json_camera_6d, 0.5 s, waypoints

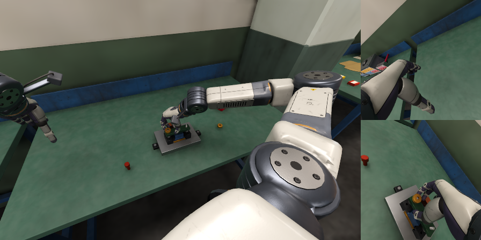R -39 41 669, -1 73 68, -81 -40 42, 37, tips 15 24 124, 26 79 126, 6 72 126, -10 41 66, -21 39 60. L -412 27 460, 0 73 68, 72 47 -51, 96, tips 15 12 123, 21 -106 124, 4 -106 125, -13 -107 122, -28 -104 102. Base. Head -46 43. Camera 586, 0 -73 -68
{"right": {"position": [-0.039, 0.041, 0.669], "rotation": [-0.581, 0.552, -0.598, -0.814, -0.403, 0.419], "gripper": 0.037, "thumb": [0.015, 0.024, 0.124], "index": [0.026, 0.079, 0.126], "middle": [0.006, 0.072, 0.126], "ring": [-0.010, 0.041, 0.066], "little": [-0.021, 0.039, 0.060]}, "left": {"position": [-0.412, 0.027, 0.460], "rotation": [0.694, -0.492, 0.526, 0.720, 0.473, -0.507], "gripper": 0.096, "thumb": [0.015, 0.012, 0.123], "index": [0.021, -0.106, 0.124], "middle": [0.004, -0.106, 0.125], "ring": [-0.013, -0.107, 0.122], "little": [-0.028, -0.104, 0.102]}, "base": [0.000, 0.000, 0.000], "head": [-0.803, 0.752]}

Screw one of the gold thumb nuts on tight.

{"right": {"position": [-0.063, 0.035, 0.679], "rotation": [-0.590, 0.548, -0.593, -0.807, -0.405, 0.429], "gripper": 0.026, "thumb": [0.015, 0.027, 0.125], "index": [0.024, 0.065, 0.126], "middle": [0.006, 0.064, 0.126], "ring": [-0.010, 0.041, 0.065], "little": [-0.021, 0.039, 0.059]}, "left": {"position": [-0.409, 0.025, 0.461], "rotation": [0.694, -0.489, 0.528, 0.720, 0.475, -0.506], "gripper": 0.096, "thumb": [0.015, 0.012, 0.123], "index": [0.021, -0.106, 0.124], "middle": [0.004, -0.106, 0.125], "ring": [-0.013, -0.107, 0.122], "little": [-0.028, -0.104, 0.102]}, "base": [0.000, 0.000, -0.002], "head": [-0.803, 0.751]}
